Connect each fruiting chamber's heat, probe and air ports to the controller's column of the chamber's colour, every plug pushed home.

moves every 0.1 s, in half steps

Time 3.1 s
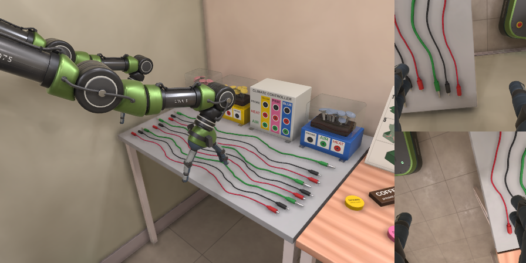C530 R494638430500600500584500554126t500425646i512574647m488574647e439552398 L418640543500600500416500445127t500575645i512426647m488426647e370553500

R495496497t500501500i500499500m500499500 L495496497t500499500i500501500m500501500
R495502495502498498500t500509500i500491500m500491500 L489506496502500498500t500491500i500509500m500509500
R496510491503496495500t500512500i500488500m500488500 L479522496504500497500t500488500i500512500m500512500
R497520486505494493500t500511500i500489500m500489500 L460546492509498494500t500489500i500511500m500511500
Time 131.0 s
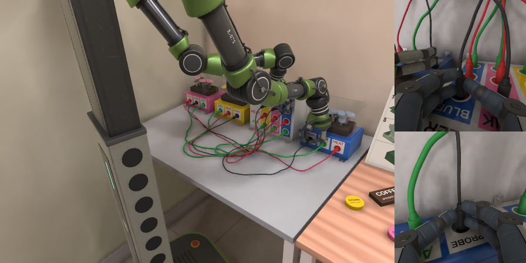C530 R601664499482595526429469563005t500488644i512510646m488511646e531579448 L580638521527595482441531574006t500512643i512489646m488489646e489575518

R500498500t500505497i500497497m500495497 L498496502t500495498i500504498m500503498
R501484494t500494501i500508500m500506500 L493484504t500506501i500493500m500493500
R499468486t500490502i500511501m500510500 L484468501t500510502i500489501m500489501
R490448469t500488502i500512501m500510500 L468448492499500496500t500511502i500489501m500489501
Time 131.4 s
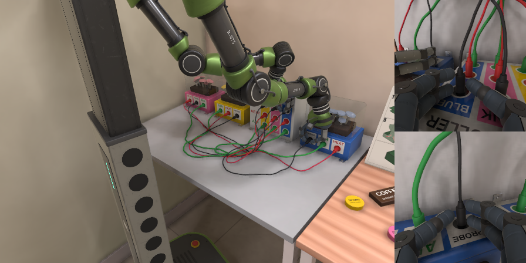C530 R601662498482595526429469563018t500482645i512517646m488517646e531579447 L579636521527595482441531574019t500518645i512483646m488482646e488576518

R476438452t500493502i500507501 L447438482501502494500t500507501i500493501m500493501
R462436430m500503500 L424438466500506488500m500498500
R450444414 L408444457500508482500
R447458407t500501500 L399460451500508480500i500501500
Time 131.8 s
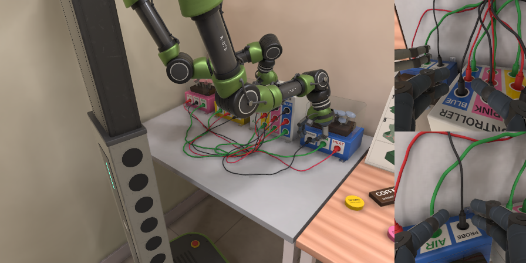C530 R596653487482595526429469563028t500477646i512522647m488522646e522584439 L568626516533592481445535576028t500523645i512478647m488478646e476582517

R447472407 L401472452500506482500
R455482419 L414484458499506486500
R464490434 L433490468
R477494458 L455494480
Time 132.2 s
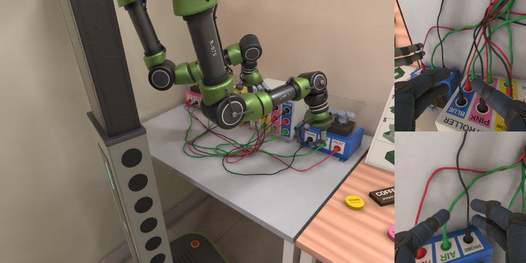C530 R589650475482595526429469563027t500477646i512522647m488522646e511587431 L555623510539590480450539577028t500523645i512479647m488478646e459587517

L476498491500502498500i500499500
hold
L496500499
hold
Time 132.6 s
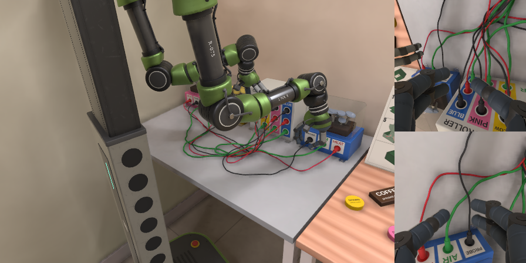C530 R588650473482595526429469563027t500477646i512522647m488522646e509588430 L553623509540590480451539578028t500523645i512478647m488478646e456587517

hold
hold
hold
L496498499
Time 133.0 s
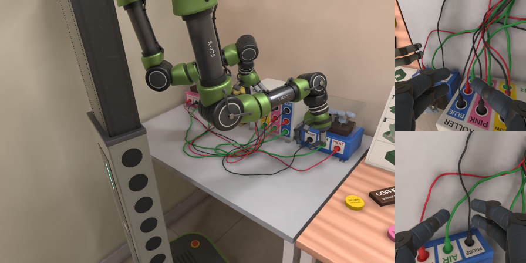C530 R588649473482595526429469563027t500477646i512522647m488522646e509588430 L553623509540590480451539578028t500523645i512478647m488478646e456587517

R496498501
hold
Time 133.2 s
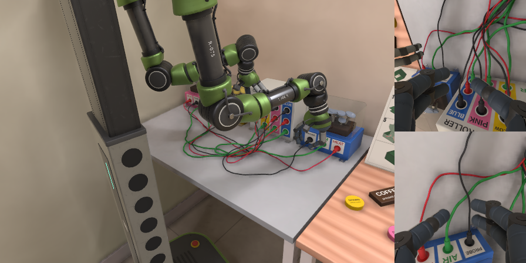C530 R588649473482595526429469563027t500477646i512522647m488522646e509588430 L553623509540590480451539578028t500523645i512478647m488478646e456587517

hold
hold
hold
hold
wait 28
done
